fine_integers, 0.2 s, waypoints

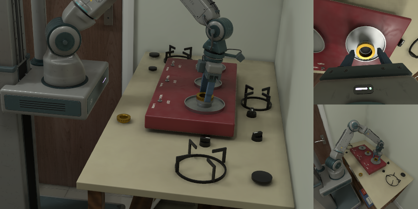R 561 -51 926, -12 -4 -99, 24 -97 1, 69. Base. Camera 597 -1652 1627, -11 90 -42, 99 14 3
56118,-5088,92645,30897,3796,-1983,6938,0,0,0

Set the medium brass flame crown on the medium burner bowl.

54638,-5300,94186,30907,3813,-1957,6937,6,1,-1
